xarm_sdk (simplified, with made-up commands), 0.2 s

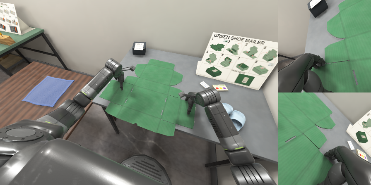R 524 -127 20, -11 -2 -99, 99 13 -12, 94, tips 15 -8 124, 21 99 126, 4 104 124, -12 102 122, -27 98 105. L 541 335 25, -18 -9 -98, -89 -41 20, 85, tips 15 3 124, 22 -98 126, 5 -98 125, -12 -97 122, -28 -97 106. Base. Head 20 51. Camera 85 26 624, 57 22 -79, 35 -94 -1
right.set_servo_cartesian([524.1, -126.8, 20.2, -173.4, 0.4, 97.4])
right.set_gripper_position(835)
right.move_thumb(14.8, -7.8, 124.2)
right.move_index(20.5, 98.9, 126.3)
right.move_middle(3.7, 104.2, 124.5)
right.move_ring(-12.4, 102.2, 121.7)
right.move_little(-27.4, 98.3, 105.4)
left.set_servo_cartesian([541.3, 334.8, 24.5, 168.5, -0.2, -65.2])
left.set_gripper_position(757)
left.move_thumb(15.2, 2.7, 124.1)
left.move_index(21.5, -97.8, 125.8)
left.move_middle(4.5, -97.8, 125.2)
left.move_ring(-12.4, -97.2, 121.5)
left.move_little(-28.2, -97.4, 105.9)
base.move(0.0, 0.0, 0.0)
head.move(20.5, 50.9)

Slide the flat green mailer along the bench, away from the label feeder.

right.set_servo_cartesian([514.8, -126.3, 20.6, -173.1, 0.5, 97.5])
right.set_gripper_position(827)
right.move_thumb(15.0, -8.0, 124.0)
right.move_index(21.5, 103.9, 123.3)
right.move_middle(4.1, 101.7, 124.8)
right.move_ring(-12.4, 101.6, 121.7)
right.move_little(-28.1, 101.4, 104.2)
left.set_servo_cartesian([531.6, 336.0, 24.1, 168.1, -0.3, -65.1])
left.set_gripper_position(744)
left.move_thumb(15.3, 2.9, 124.0)
left.move_index(21.5, -95.5, 126.1)
left.move_middle(3.9, -96.2, 125.1)
left.move_ring(-12.5, -97.6, 121.6)
left.move_little(-28.2, -97.8, 105.8)
base.move(-38.7, 0.8, 0.4)
head.move(20.6, 50.8)
